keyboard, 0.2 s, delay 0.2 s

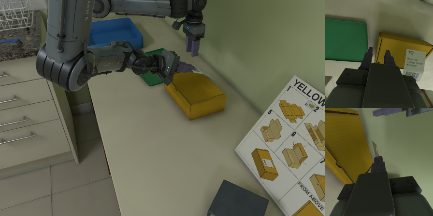R 97 491 844, 86 34 38, 31 -94 14, 0. L 121 501 1003, 0 100 0, 40 0 -91, 36. Base. Camera 1461, -1 63 78, 100 1 0

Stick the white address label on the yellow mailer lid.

R> a4 f15 s3 x1 L> d7 f5 s18
